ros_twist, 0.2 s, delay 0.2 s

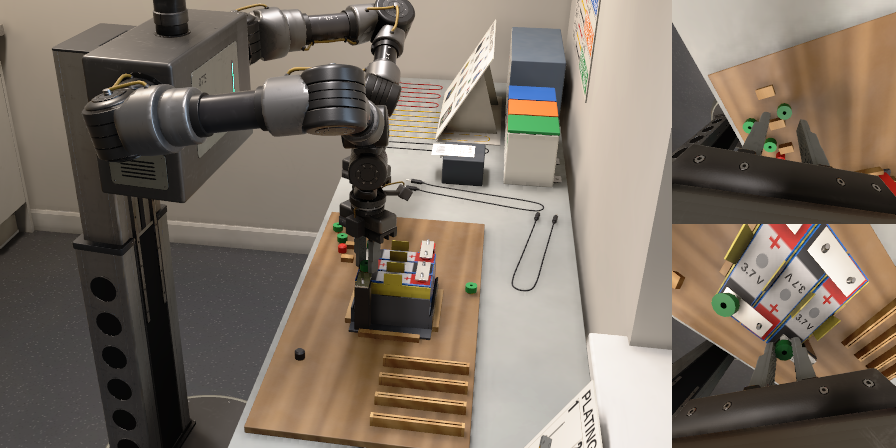R 449 -50 142, 0 0 -100, 87 -49 0, 22. L 358 297 77, 0 -1 -100, 92 -40 0, 38. Base. Camera 798 -1446 1009, -25 84 -48, 96 28 -1

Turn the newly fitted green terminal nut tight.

right_twist: {linear: {x: -0.002, y: 0.000, z: 0.000}, angular: {x: 0.01, y: -0.02, z: -2.14}}
right_gripper: {position: 0.012}
left_twist: {linear: {x: 0.000, y: 0.000, z: 0.000}, angular: {x: 0.00, y: 0.00, z: 0.00}}
left_gripper: {position: 0.038}
cmd_vel: {linear: {x: 0.000, y: 0.000}, angular: {z: 0.00}}
